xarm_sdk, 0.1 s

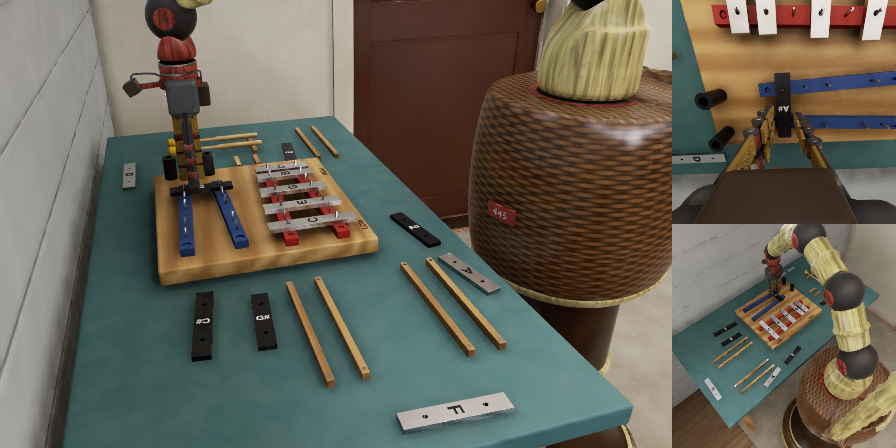R 613 -378 83, 0 0 -100, 26 97 0, 31. Base. Camera 908 618 488, -46 -76 -46, -85 52 -1
arm.set_servo_cartesian([612.7, -377.6, 82.8, -179.9, -0.2, 165.0])
arm.set_gripper_position(202)
base.move(0.0, 0.0, 0.0)

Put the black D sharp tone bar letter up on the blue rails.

arm.set_servo_cartesian([594.2, -373.2, 107.1, -179.9, -0.2, 171.7])
arm.set_gripper_position(235)
base.move(0.2, 0.2, 0.0)
